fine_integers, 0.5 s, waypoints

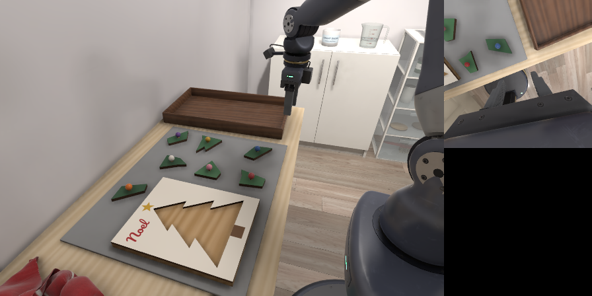R 380 -278 166, 0 -1 -100, 0 -100 1, 56. Base. Camera 258 456 511, 35 -75 -56, -91 -41 -2
37957,-27765,16646,31364,-7,13,5634,0,0,0

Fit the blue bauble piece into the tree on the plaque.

45514,-22926,6529,31364,-9,113,3498,-14,15,0
